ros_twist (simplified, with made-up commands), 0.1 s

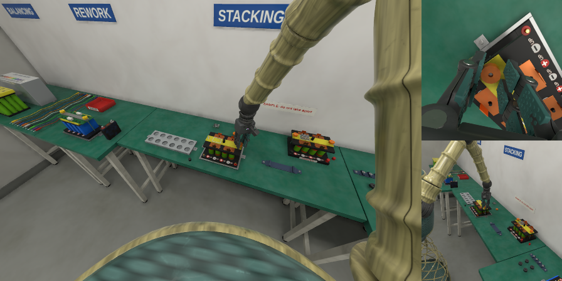R 679 -56 109, 1 1 -100, -43 90 0, 28. Camera 131 13 643, 70 12 -70, 17 -99 0

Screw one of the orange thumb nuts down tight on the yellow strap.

twist: {linear: {x: 0.004, y: 0.003, z: -0.002}, angular: {x: -0.01, y: -0.02, z: -0.07}}
gripper: {position: 0.034}
